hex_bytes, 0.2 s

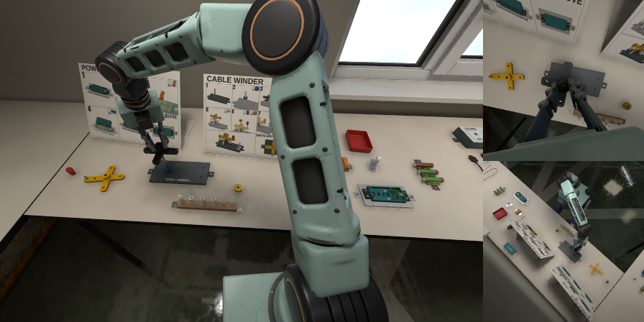R -270 467 474, -7 98 17, 92 0 39, 23. Base. Camera 1427, 0 76 65, 100 0 0

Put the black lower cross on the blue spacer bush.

8137D78317EC8047EDFFF800800800
